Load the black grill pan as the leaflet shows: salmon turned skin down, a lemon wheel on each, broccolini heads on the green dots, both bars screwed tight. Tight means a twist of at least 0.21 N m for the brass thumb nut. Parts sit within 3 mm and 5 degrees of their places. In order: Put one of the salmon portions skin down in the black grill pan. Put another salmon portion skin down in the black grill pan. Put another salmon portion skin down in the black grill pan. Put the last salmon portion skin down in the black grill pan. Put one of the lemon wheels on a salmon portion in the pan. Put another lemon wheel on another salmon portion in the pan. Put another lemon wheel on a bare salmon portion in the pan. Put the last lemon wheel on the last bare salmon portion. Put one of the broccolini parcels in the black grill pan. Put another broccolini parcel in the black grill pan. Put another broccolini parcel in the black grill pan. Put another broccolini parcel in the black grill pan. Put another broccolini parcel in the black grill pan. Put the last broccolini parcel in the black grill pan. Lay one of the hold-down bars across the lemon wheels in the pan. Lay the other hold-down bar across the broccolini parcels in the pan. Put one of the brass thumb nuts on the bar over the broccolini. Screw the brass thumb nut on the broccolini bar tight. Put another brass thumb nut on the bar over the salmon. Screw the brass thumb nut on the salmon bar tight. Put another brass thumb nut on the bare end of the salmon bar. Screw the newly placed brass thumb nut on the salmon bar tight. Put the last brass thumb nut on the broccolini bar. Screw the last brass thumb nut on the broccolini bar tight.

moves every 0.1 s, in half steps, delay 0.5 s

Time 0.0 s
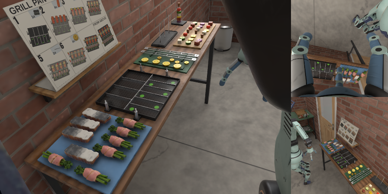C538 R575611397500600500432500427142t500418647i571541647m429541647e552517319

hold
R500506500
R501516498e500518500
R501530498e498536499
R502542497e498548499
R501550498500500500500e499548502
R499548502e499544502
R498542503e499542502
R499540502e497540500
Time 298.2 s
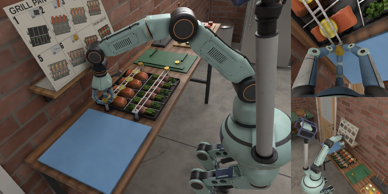C538 R436657448491600505485504401021t500481647i516508647m484510647e526572440

R500498500490620507500
R500498500490618507500
R500498500490616507500
R500498500490618507500
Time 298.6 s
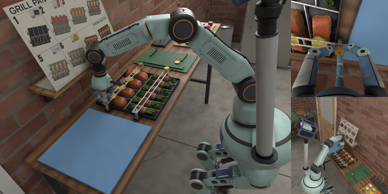C538 R436657448492600504415495448021t500482646i516507646m484511647e525572440

R500498500490616507500t500512494i481494490
R501498502490616507500
R501498502489618505500
R501498502489620505500
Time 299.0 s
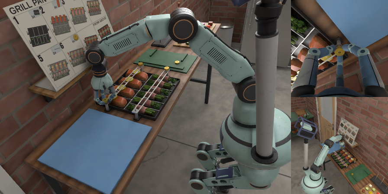C538 R436657448492600505406490534021t500482646i516508647m484511647e526572440

R501498502492618506500
R502498499492616506500
R502498499490618507500
R502498499490618507500
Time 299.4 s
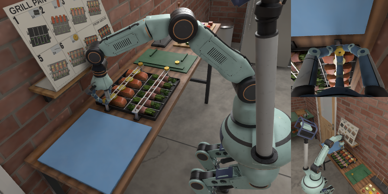C538 R436657448491600505467493594021t500482646i516508647m484510647e525572440

R502498499492608506500
R502498499493590504500i481495490m514486490
R502498499495562503500
R502498499497532502500
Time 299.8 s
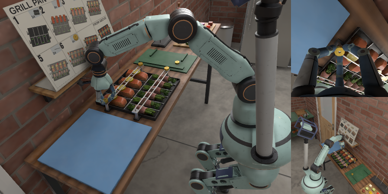C538 R436657448492600504553500585021t500482646i516508647m484510646e525572440

hold
hold
Rt500511495i485495493m513489493
Rt500505498i493498497m506495497
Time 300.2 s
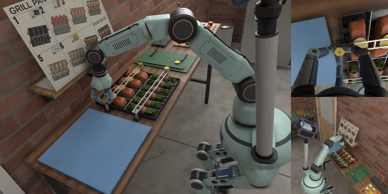C538 R436657448492600505596507528021t500481646i516508647m484510646e525572440

Rt500499500i501500500m499500500
Rt500497500i502502500m498501500
Rt500496500i503503500m496502500
Rt500495499i505504499m494503500
R500500500i505504499m496502500
Rt500498500i503502500
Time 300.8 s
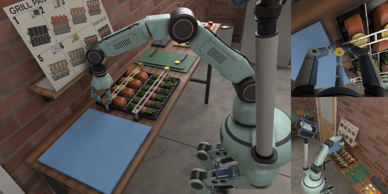C538 R436657448491600504598508520023t500480647i517508647m483510646e526572440

R500500500502498499500
R500500500503478498500
R500498500503452498500
R500498500505422497500
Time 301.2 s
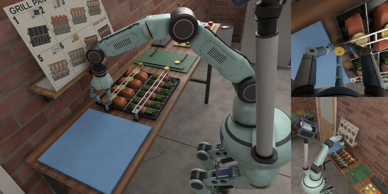C538 R436657448491600504598508520034t500474646i522512646m478512646e526572440

R500498500509398496500m500501500
R500498500509386496500
R500498500511382495500
R500500500511382495500
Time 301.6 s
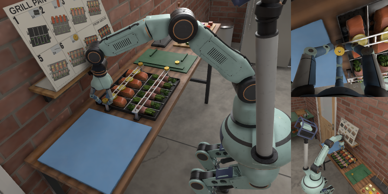C538 R436657448492600505592506538036t500474647i523513647m478512646e526572440

R500500500510382493500
R500500500510382493500
R498500501510380493500
R500500500508382494500
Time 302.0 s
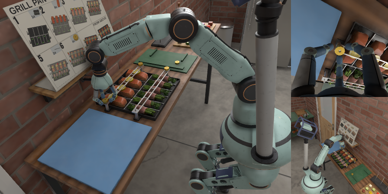C538 R436656448491599505536499593036t500474647i523513647m478513646e526572440

R500500500508384494500
R500500500509382496500
R500500500511382495500
R500500500511382495500
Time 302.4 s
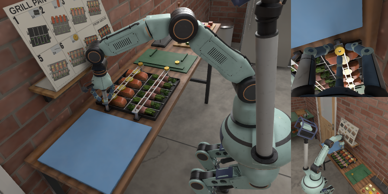C538 R436656448492600505450491586036t500474647i523513647m478513646e526572440

R500500500510384493500
R500500500510382493500
R500500500511382495500
R500500500509382496500
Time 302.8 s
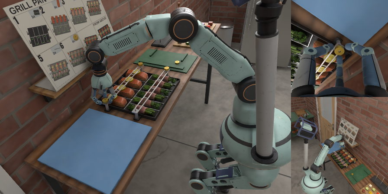C538 R436656448491600505402491516036t500474647i523513647m478513646e526572440

R500500500510382493500
R500500500510384493500
R500500500509384496500
R500500500509382496500
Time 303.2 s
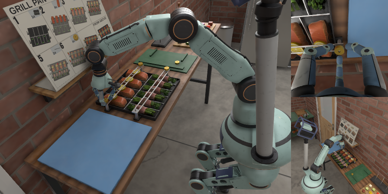C538 R436656448491600505425497434036t500474647i523513647m478513646e526572440

R500500500511382495500
R500502500511384495500
R500502500511382495500
R500502500508398494500
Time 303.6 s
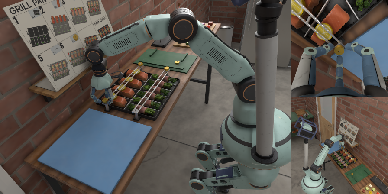C538 R436656448492600504504505400036t500474647i523513647m478513646e526572440

R500502500507422496500
R500502500503454498500
R500500500
hold
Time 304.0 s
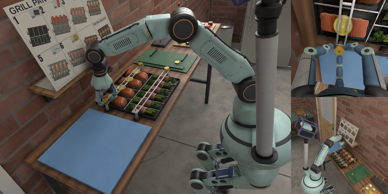C538 R436656448491600505579510440036t500474647i523513647m478513646e526572440

hold
Rt500504500i497499500m502498500
Rt500505500i496498500m503498500
Rt500505500i496498500m503498500
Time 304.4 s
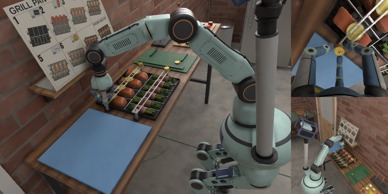C538 R436657448492600504596509474036t500474647i523513647m478513646e525572440

Rt500505500i496498500m503498500
Rt500505500i496498500m503498500
Rt500501500i496498500m503498500
Rt500499500i499500500m504498501
Rt500506497i495497497m504498498
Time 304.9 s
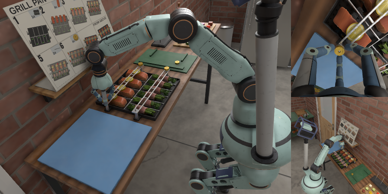C538 R436657448492600504596509474029t500478647i520511647m480512646e525572440

Rt500512495i489493494m510494495
Rt500513495i487492493m511494493
Rt500511496i489493495m510494495
R500500500498522501500t500510496
R500500500497550502500
R500500500493580504500i489493494
R500500500492602506500
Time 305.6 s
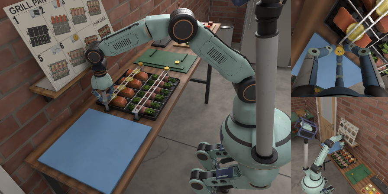C538 R436657448492600504596509474022t500481647i516510646m483510646e525572440

R503500501489614505500t500512495i486492493m511492494
R502500499489618505500t500513494i485491492m513491492
R500500500489620505500t500514494i485491492m515491492
R500500500489620505500
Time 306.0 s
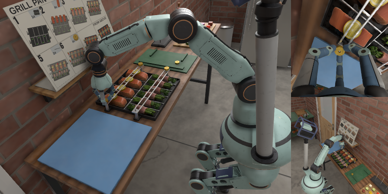C538 R436657448492600505581510442022t500482647i517509646m484510646e525572440

R500500500491616504500
R502500499491616504500m515491491
R501500497490618507500
R499500498490620507500
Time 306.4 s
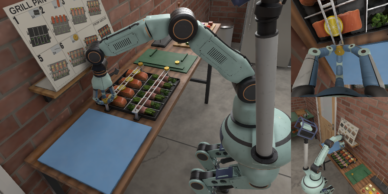C538 R436657448491600504507505400021t500482647i516509646m483510646e526572440

R499500498490620507500
R499500498490618507500
R499500498490616507500
R499500498490618507500
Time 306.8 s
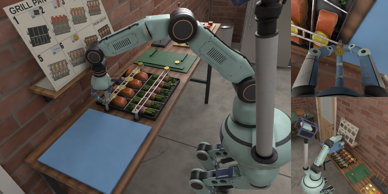C538 R436657448492600505429498430021t500482646i516510646m483510646e525572440

R499498498490618507500
R497498499490620507500
R497500499490618507500t500511495i484489491m515490491
R498500501491616508500
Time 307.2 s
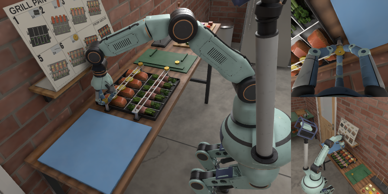C538 R436657448492600505401492512021t500483646i516510646m483510646e525572440

R498498501491618508500
R498498501490618507500
R498498501490618507500i482490490m514492492
R498498501492618506500
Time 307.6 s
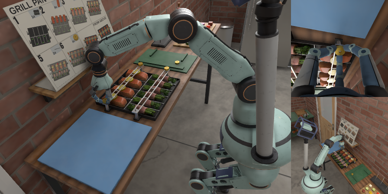C538 R437657448493600504447492584021t500483646i517510647m484510646e525572440

R498498501492620506500
R498498501492616506500
R499498503492598506500
R501498502493578504500
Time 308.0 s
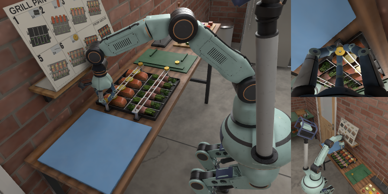C538 R436657448492600504521498598021t500483646i517509647m484509645e526572440

R501498502497546502500
hold
hold
R501498502500500500500t500511495i485492492m511494495
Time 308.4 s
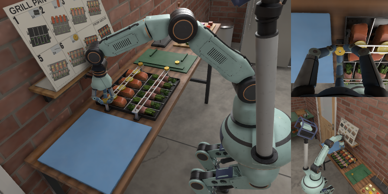C538 R436657448492600505588505547021t500482646i517509647m484509645e525572440

Rt500505498i493497497m505497498
Rt500499500i501500500m499500500
Rt500497500i502501500m498501500
Rt500496500i504502500m496502500
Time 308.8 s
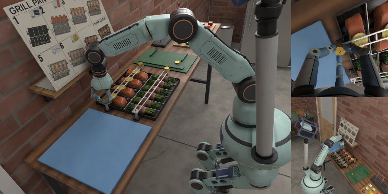C538 R436657448492600504598507520021t500482647i517509647m484509645e525572440

Rt500493499i505503499m494504500
Ri504503500m494504501
Rt500497500i502502500m498502501
R500500500500498500500i500501500
R500500500502478499500t500501500
R500498500503452498500
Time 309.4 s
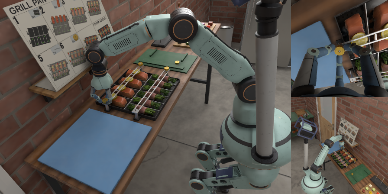C538 R436657448492600504598507520031t500477647i521511647m480511646e526572440

R500498500508422497500
R500498500509396496500
R500498500511386495500
R500500500510384493500
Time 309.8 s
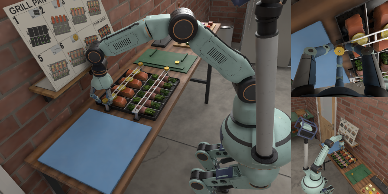C538 R436657448492600504596507527037t500474647i523513647m478513646e526572440

R500500500510382493500
R500500500508380494500
R500500500509382496500
R500500500509384496500
